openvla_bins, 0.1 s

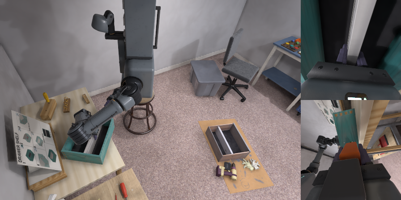R -400 67 1705, -37 66 -66, -7 69 72, 46. L -439 291 1451, -5 70 71, -99 -13 5, 24. Base. Camera 2222, 5 -69 -72

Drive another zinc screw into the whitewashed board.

128 128 128 128 128 128 99 128 128 128 128 128 128 0 128 128 128
